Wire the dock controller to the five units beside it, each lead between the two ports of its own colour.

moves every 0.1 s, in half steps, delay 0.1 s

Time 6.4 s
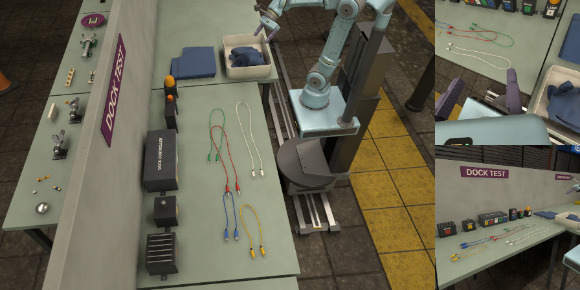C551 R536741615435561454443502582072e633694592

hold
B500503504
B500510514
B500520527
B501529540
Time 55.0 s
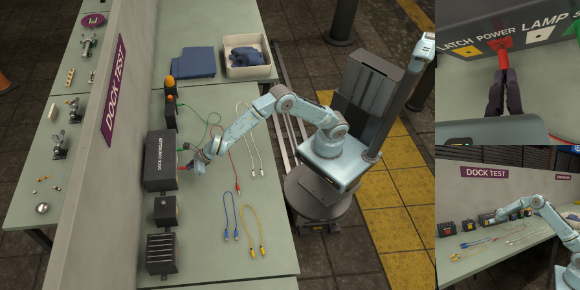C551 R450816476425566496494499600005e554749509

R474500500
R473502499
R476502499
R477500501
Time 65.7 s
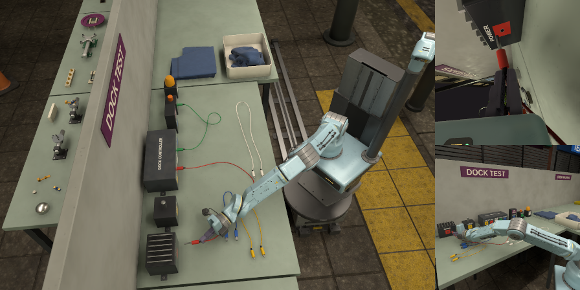C551 R468813384426514434511599508005e574778454

R494502502
hold
R498500501
hold
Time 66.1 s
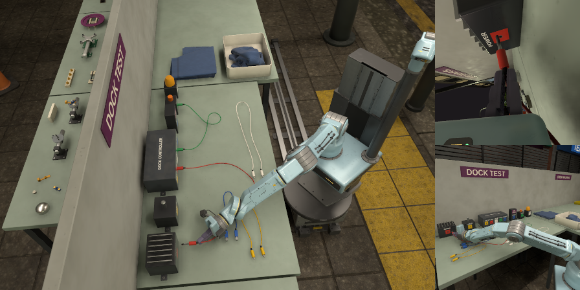C551 R466815384426513434511599508005e572781453

hold
R498500497
R497502492
R496504491
R497502488501500502500
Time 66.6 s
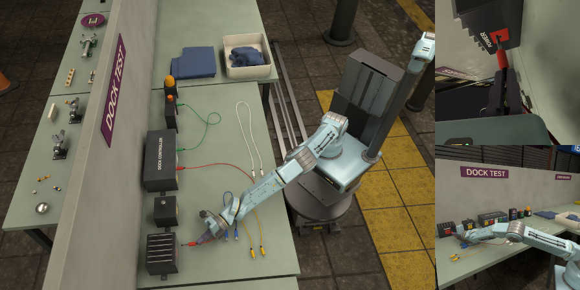C551 R466815383426513434511599508005e572781453

R497502488
R496502491
R495502492498502501500
R496502491
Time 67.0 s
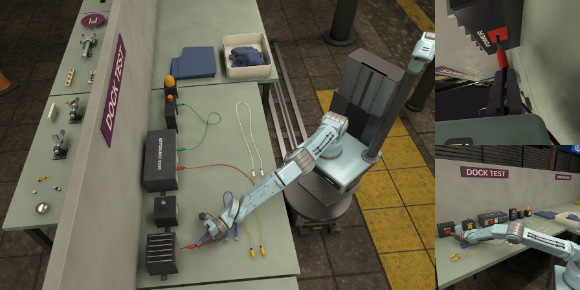C551 R465815381425513435510599508005e571784453

R500502486
R498500489501500502500
R497502488
R495502489
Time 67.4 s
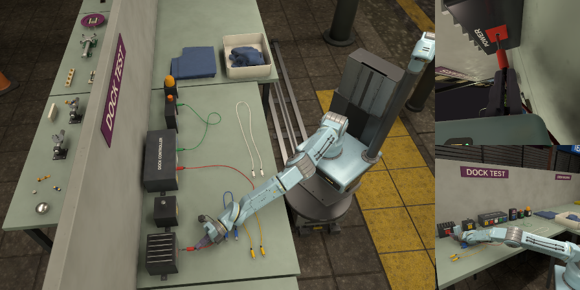C551 R464816378425512435509599508005e572789451

R495504492
R494500494498500501500
R491498497
R490500499
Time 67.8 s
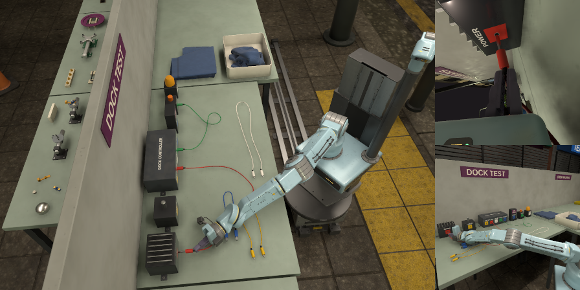C551 R463816377425511435509599507005e570792450

R488502500
R490500499
R490500499
R490500499
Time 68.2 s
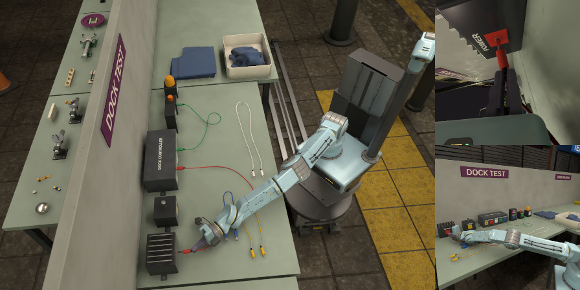C551 R461816376425511435508599507005e568795452

R488500500
R489500502
R488500503
R484500505
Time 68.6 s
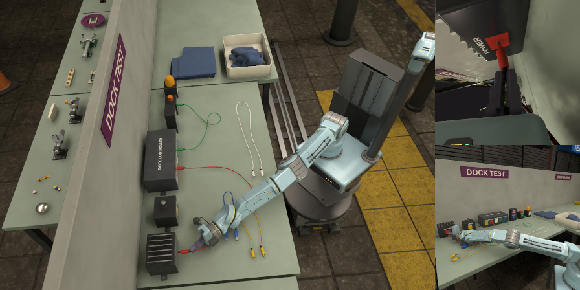C551 R459816376425511435509599507005e565796453

R483500507
R484502505
R482502505
R479502504
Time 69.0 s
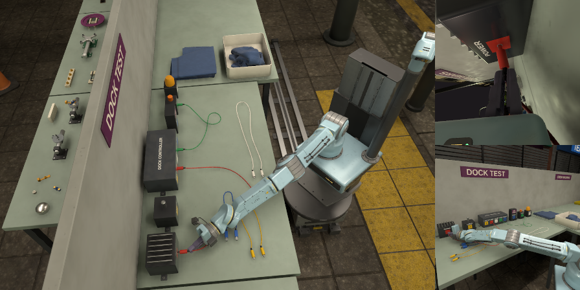C551 R458816376425511434508599507005e563798455

R476502506
R477502508
R478502510
R475502514
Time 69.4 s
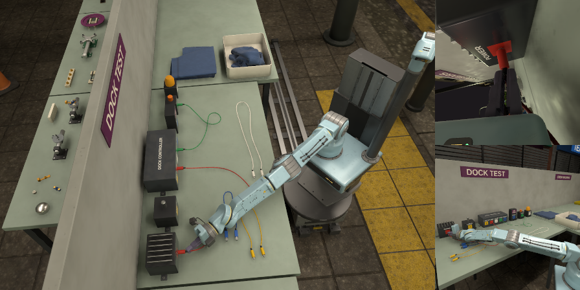C551 R456816376426511434508599507005e559801457

R475502516
R474502519
R471502521
R469502522
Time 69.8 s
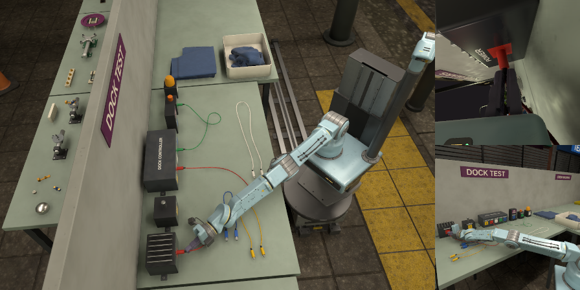C551 R455816376427511433508599508005e557802459

R471500521
hold
R479500516
R483502511
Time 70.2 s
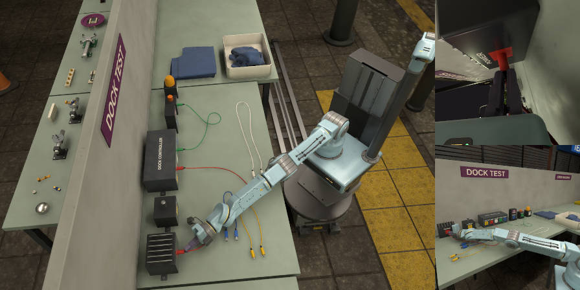C551 R454816377427511433508599508005e556803460

R487502509
R490500507
R493502504
R496502501
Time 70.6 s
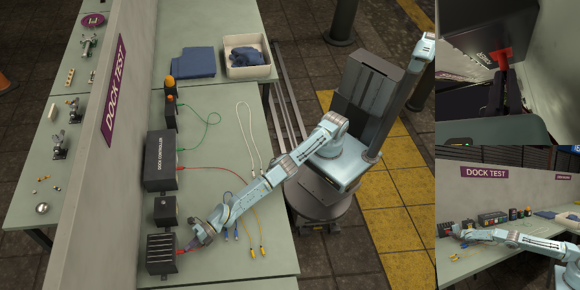C551 R454816377426511434508599507005e557803460

R499502498
R501502497
R503502498
hold
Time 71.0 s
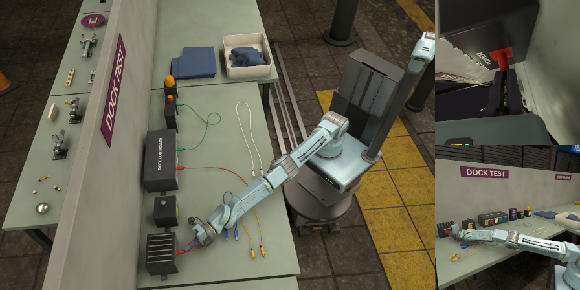C551 R454816377425511435508599507005e557803459

hold
R500500500500500500500 B500500500
hold
hold
hold
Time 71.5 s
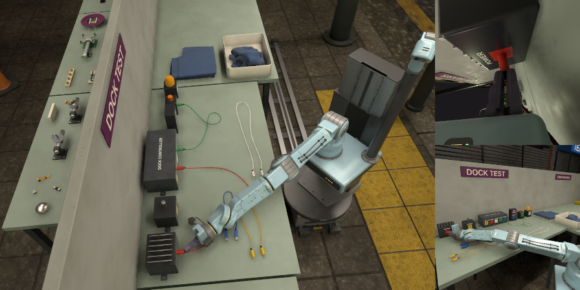C551 R454816377424511435508599507005e558803458

R500500500500500500521
hold
hold
hold
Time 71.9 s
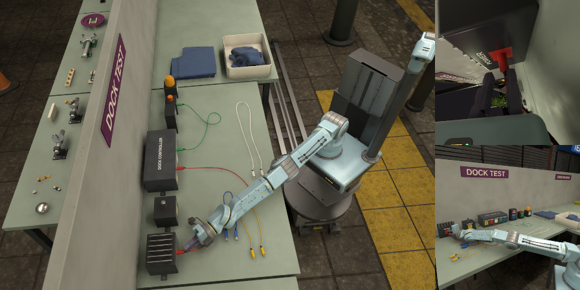C551 R454816377424511435508599507027e558803458

hold
R509496503502498499500
R524492511503496498500
R534484519502496496500
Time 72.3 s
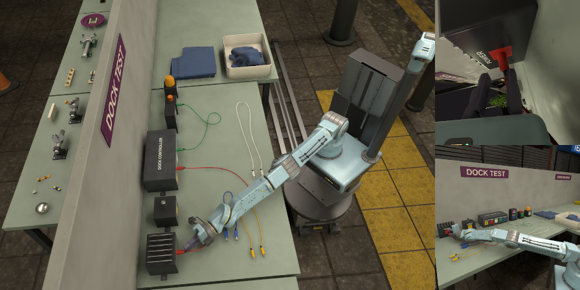C551 R455816377425512435509599508027e559801458

R537468528506492494500
R541450533512486492500
R541448530513482491500
R538462521515480490500
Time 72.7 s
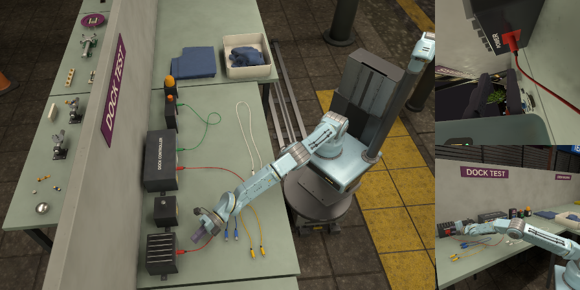C551 R464807384431519430512598514027e566780458

R533476517516480492500
R530474516514480493500e488448551
R533476517517478493500e499458534
R539484520523474495500e514464517
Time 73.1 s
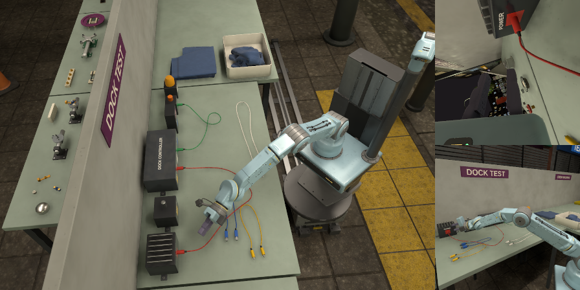C551 R470802387441529424514596526027e565765469

R547494524527470497500e523468506
R551502526531464499500
R557506529535460503500
R556510530537458509500
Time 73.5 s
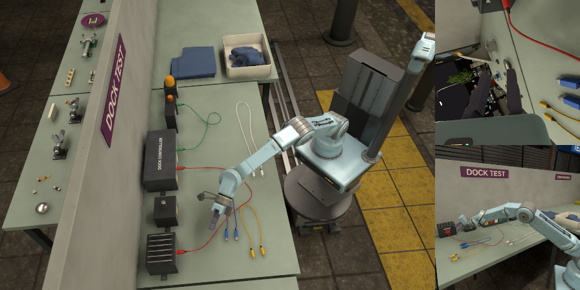C551 R480801392459545421509588546027e569758472

R550512529535458513500
R539514527531458518500
R531512525529456522500
R521510525526456526500
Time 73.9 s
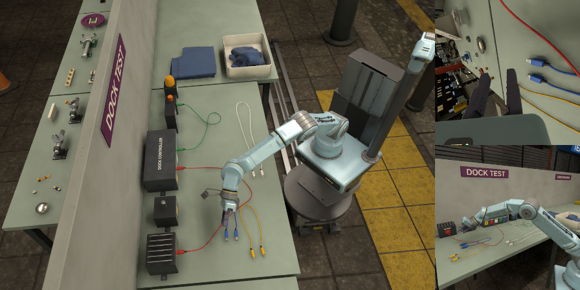C551 R491803398478563425484573566027e571753475

R514510525521458529500
R505510523517458530500
R498508523514458532500
R492508520509458532500
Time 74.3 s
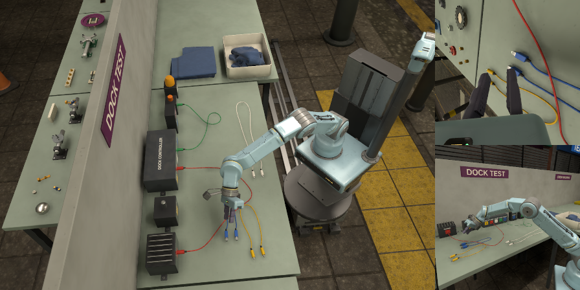C551 R494806404487572432444552565027e571751477

R487508520508456533500
R485510517503456534500
R487512513500456533500
R488514508496458531500
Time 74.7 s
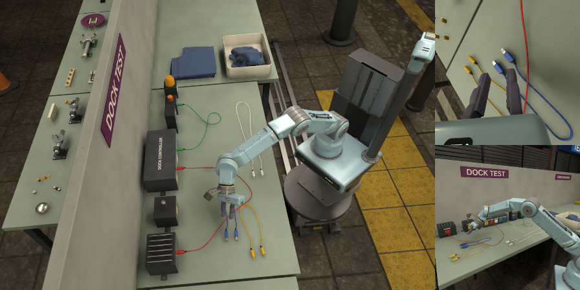C551 R492808408491572431415530543027e566752481

R491516504492458532500
R493518500490460528500
R495520496490462525500
R497520492490468521500
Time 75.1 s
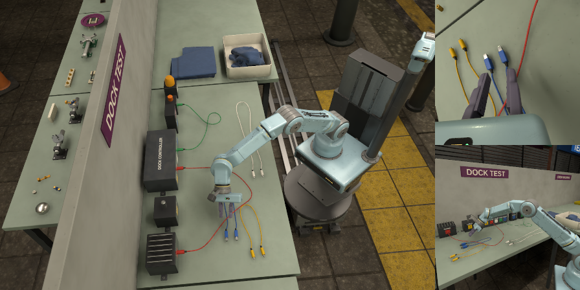C551 R490811409498567426401511513027e559755486

R501516490491476515500
R502512492494484509500
R501508494496490505500
hold
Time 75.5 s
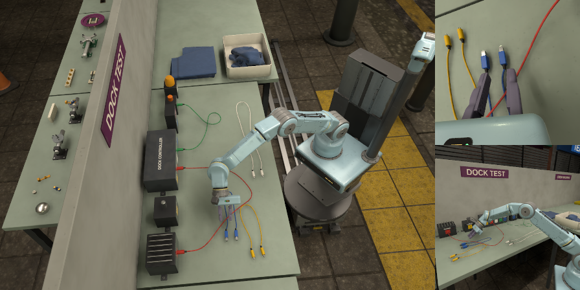C551 R490815407504563423400501496027e554760488

hold
hold
R502508496493500504489
R504516492485500510500
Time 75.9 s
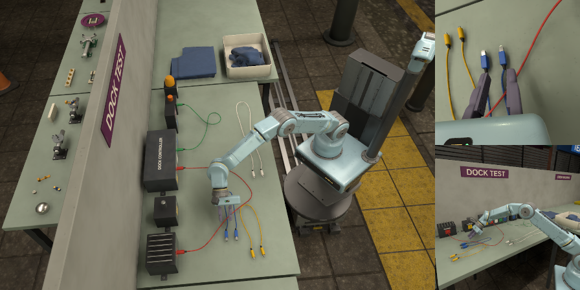C551 R490815407504563422400501495027e554761488

R506526487478498514500
R506532484478498514500
R505534482486500507500
R505528485
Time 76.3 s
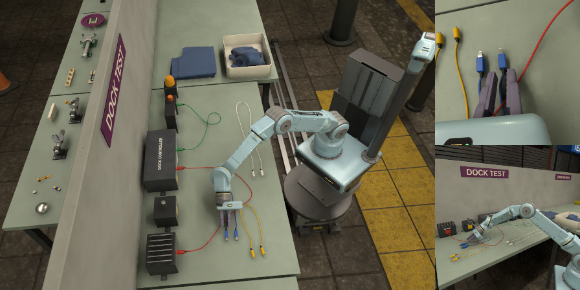C551 R491821404500551414401490495016e551762492

R505522490
R504512495
hold
R500502500
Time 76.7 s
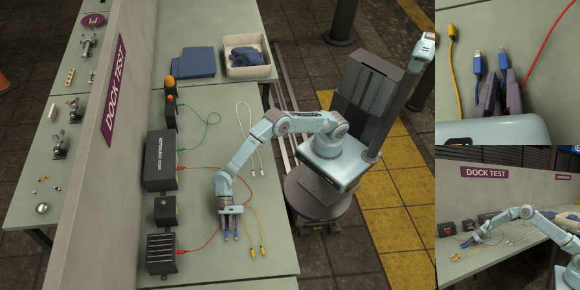C551 R492825402499550413401490495016e549764491

R500502500500500500484
hold
R500500500
hold
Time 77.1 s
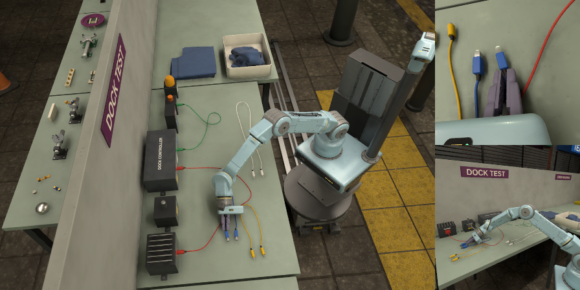C551 R492825402499550413401490495006e549765491

hold
hold
hold
hold
R499482503504508495500
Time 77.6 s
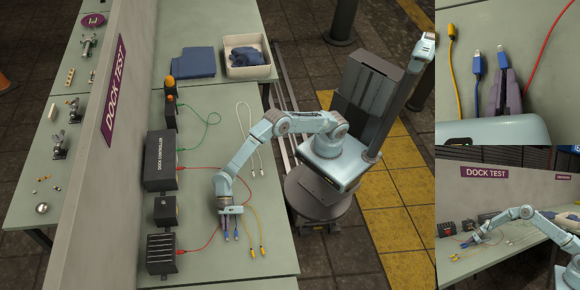C551 R492825401499550413401490495005e549765491

R497466509507518488500
R494450520507528481500
R490448535508534476500
R488448558509538470500
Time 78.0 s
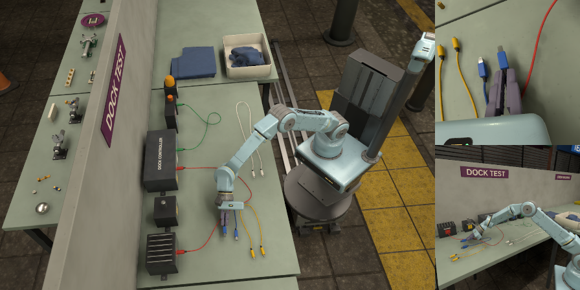C551 R491817405491554416401501511005e554758491

R484454578507544467500
R480464594504544466500
R478472605501542466500
R476480616498542468500
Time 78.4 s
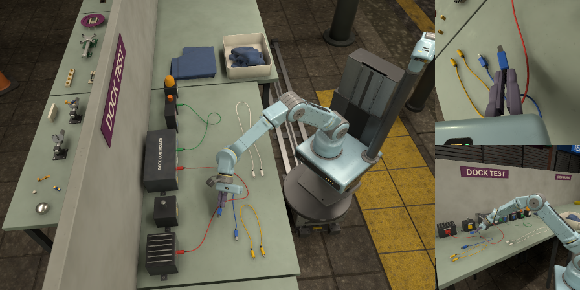C551 R488808423480561423412523542005e563746495

R475488619496540469500
R476490621492536469500
R477492625490536471500
R476490624487536473500
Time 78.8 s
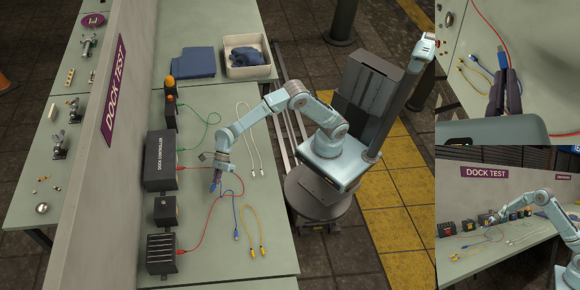C551 R482805449472563427436544563005e567739505

R476490621485536474500
R476490621482534476500
R475490622480534477500
R475490622480532480500
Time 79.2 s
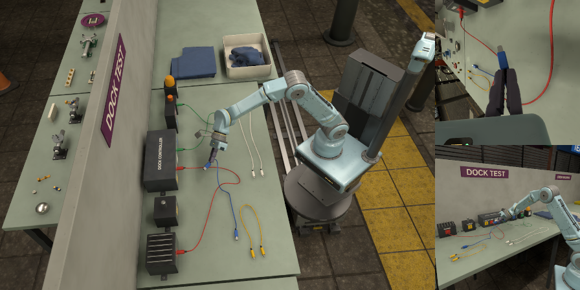C551 R478803476464560428465563569005e568735515

R475490619477532484500
R476490624476534485500
R476490621474532486500
R474488625472532490500
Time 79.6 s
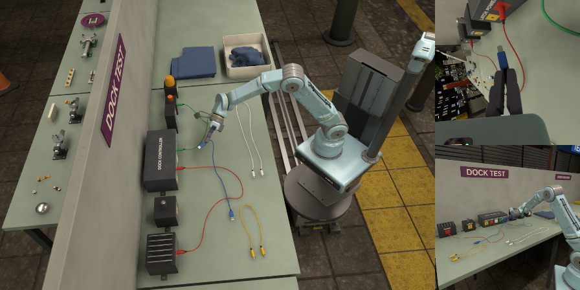C551 R473801502454552428490577563005e566735525

R472490626471532493500
R472494621471532495500
R469498621468534499500e482520560
R462508618466536503500
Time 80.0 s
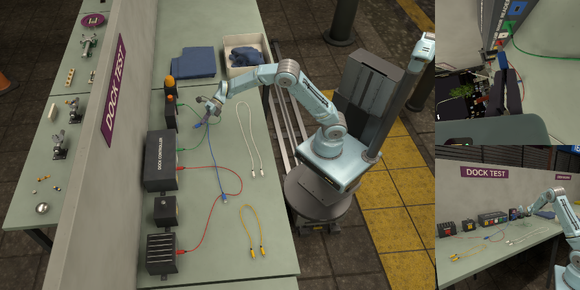C551 R467799529439539431508590544005e563737537

R460524607466536506500
R456546567472532509500
R454560528478526510500
R454556504487518506500
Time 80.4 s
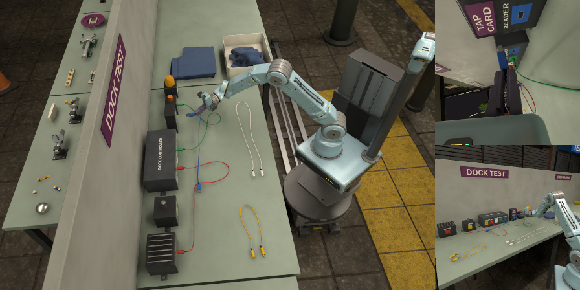C551 R458805548422520441511598519005e556745548

R460538497493510504500
R476518496
R489508498
R497500499500500500500
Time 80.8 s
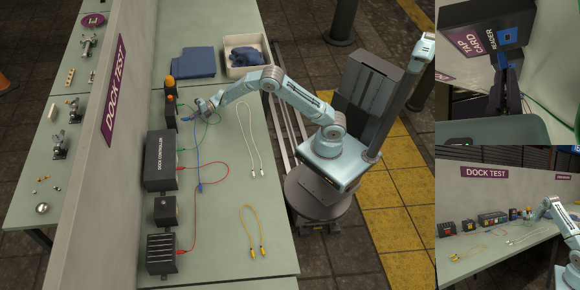C551 R451813548418515445509599514005e549754548

hold
R500502500
hold
hold
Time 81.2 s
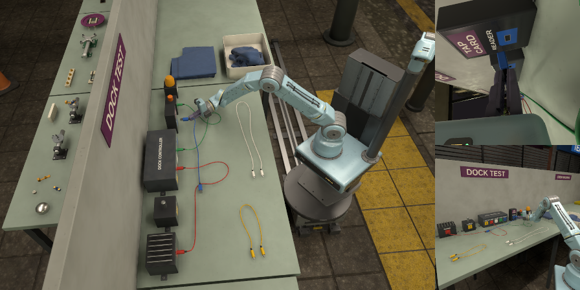C551 R450813548418515445509599514005e549754548

hold
hold
hold
R497502499
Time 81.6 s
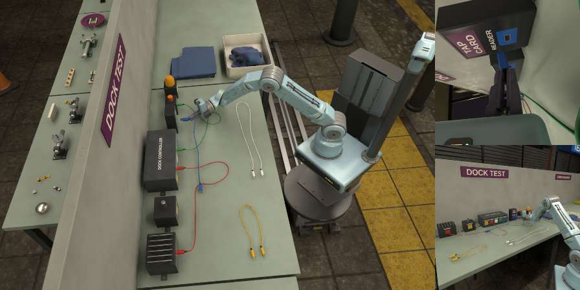C551 R450813548418515445509599514005e549754548

R494506499
R494508499
R494508499498500501500
R493508500
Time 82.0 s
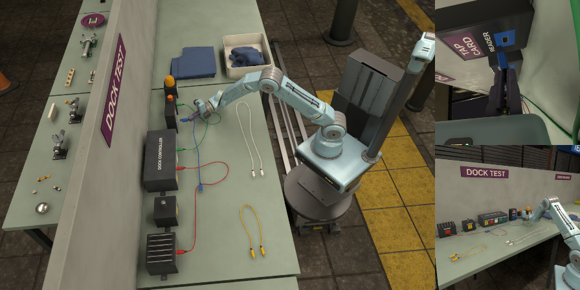C551 R449814548418515445509599513005e548755548

R492510498
R493508497
R493508497
R493508500
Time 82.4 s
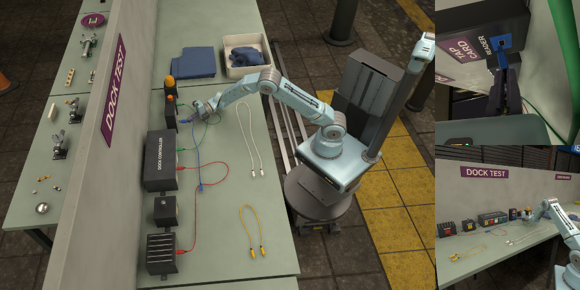C551 R448816547418515445509599513005e546757548

R490506499
R490502499
R492500498
R490500499
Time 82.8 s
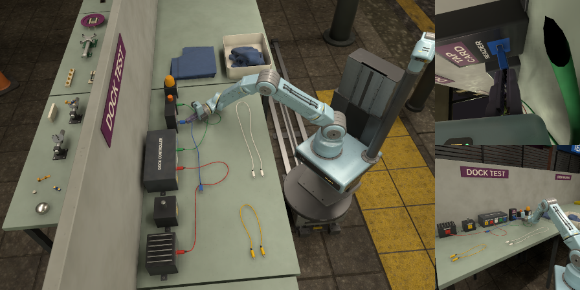C551 R446817547418515445509599513005e545759548

R490500499
R487500499498500501500
R484502498
R484502498
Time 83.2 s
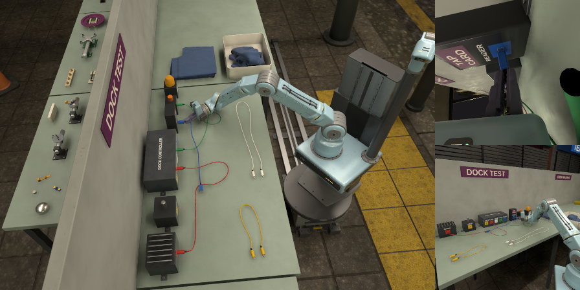C551 R444817547418514445508599512005e544760549

R483500497
R481500496
R478500495
R475502495
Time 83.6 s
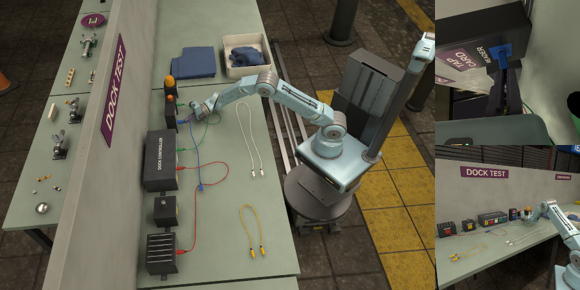C551 R443817547418514444508599512005e544761549

R478502495
R475502495
R472502494
hold
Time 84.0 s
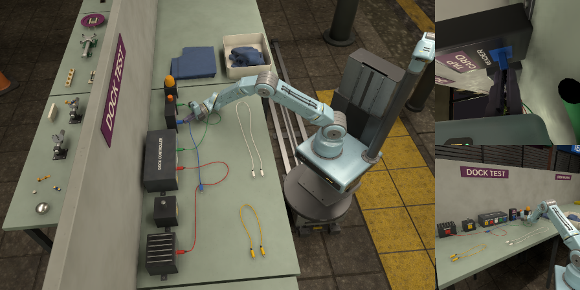C551 R442817547419514444508599512005e543762549

R497504499500500500500
R496502498500502500500
hold
hold
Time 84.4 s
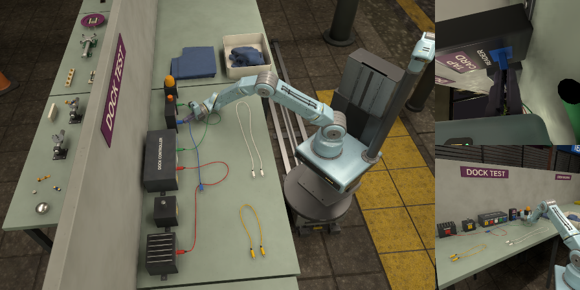C551 R442817547418514444508599512005e543762549

hold
hold
R498502497500502500500
R499502496
hold
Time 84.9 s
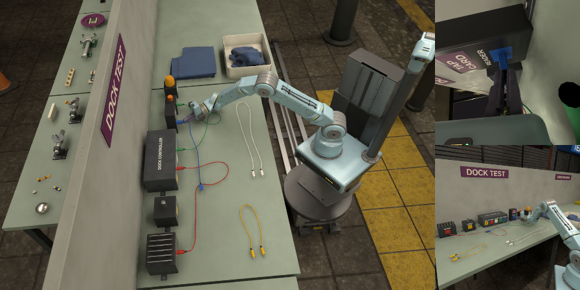C551 R442817547418514445508599512005e543762549

hold
R501502497502500499521
hold
hold
hold
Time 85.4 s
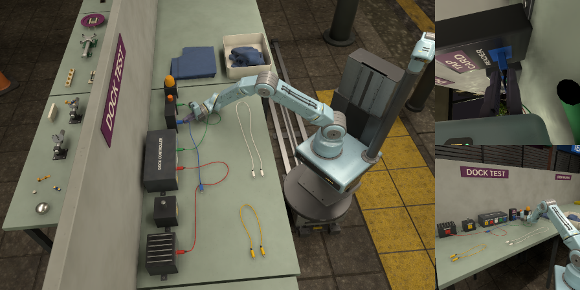C551 R442817547418514445508599513010e544761548

hold
hold
R509496506500498500500
R525488517502496499500
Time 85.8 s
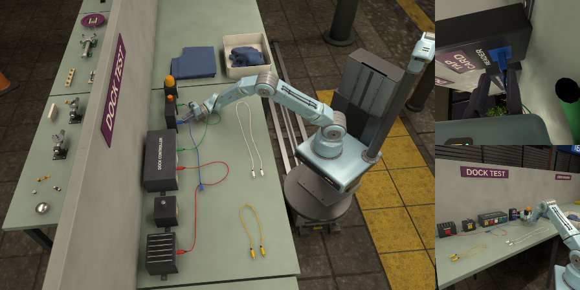C551 R442817547418514445508599513027e544761548

R542470528505492497500
R550448532511484495500
R550436518520474494500
R541438493529466493500
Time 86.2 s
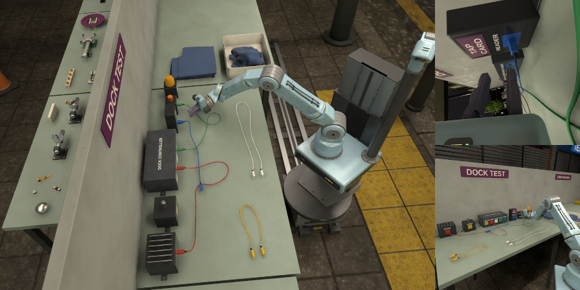C551 R452809553423520439509598520027e549755551

R532452465533460495500
R522472442534458497500
R512492427534460501500
R507500416533458507500
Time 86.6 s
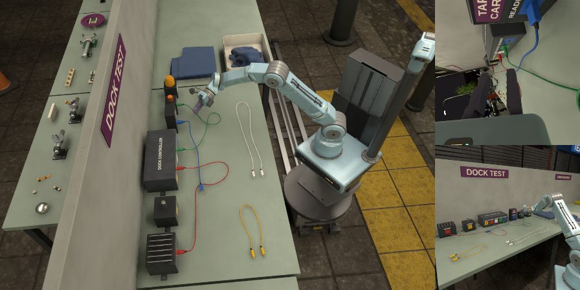C551 R458800544444539427503589545027e554749549

R508506414531458511500
R506508415529460515500
R503508414528458520500
R502510415526458521500
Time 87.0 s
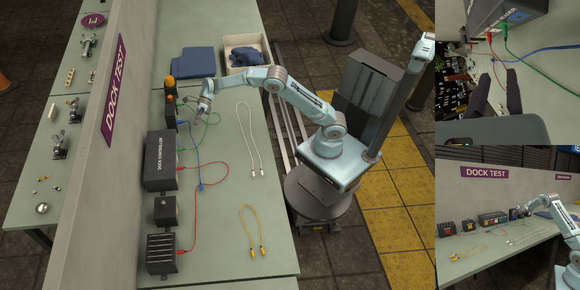C551 R459801528461551424482577561027e552749542

R503510417523458523500
R505506416519460526500
R504506418516460528500
R502506420513458530500
